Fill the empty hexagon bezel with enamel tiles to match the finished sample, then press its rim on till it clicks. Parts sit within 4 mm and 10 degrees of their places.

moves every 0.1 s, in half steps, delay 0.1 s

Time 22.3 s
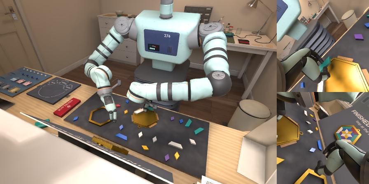C536 R473624365501600497536496407016t514520590i514559592m505537562e430600451 L515632388501600503459504409006t515475590i515450591m505462553e571571358

L501510502500500500500
L501504502
L501502502t500496499i501505498
Lt500499499i500502499
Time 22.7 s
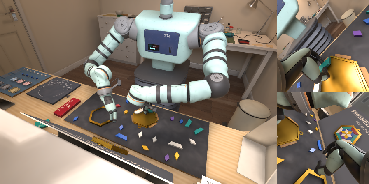C536 R473624365501600497536496407016t514520590i514559592m505537562e430600451 L515634388502600504459504409006t514475590i515450592m505462552e571572358

Lt500501500i500499500
L502498499t500502500
Lt500502500i500498500
L501500502507500496500t500503500i500498500
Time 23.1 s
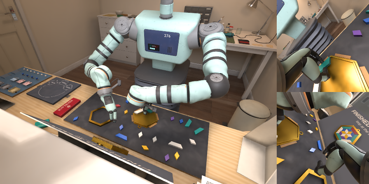C536 R473624365501600497536496407016t514520590i514559592m505537562e430600451 L515634388501600503459504409009t514477590i515448592m505462552e571572359

L502500504512500494500i500497500
L504500507509500495500t500501500
L504498507t500501500i499496500
L503496505t500502500i499495500m500501504
